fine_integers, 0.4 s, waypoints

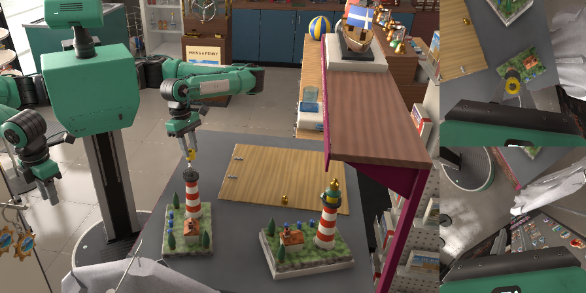R 631 -199 337, 0 1 -100, 88 48 1, 28. L 525 228 301, 19 10 -98, 45 -89 0, 30. Base. Camera 1501 -85 954, -78 33 -53, 41 91 -2
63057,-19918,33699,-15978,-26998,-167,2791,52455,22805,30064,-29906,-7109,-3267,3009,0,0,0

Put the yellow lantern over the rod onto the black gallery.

63049,-19900,33706,-15980,-27002,-155,2790,52412,22359,28408,-29907,-7110,-3268,2032,-8,0,5
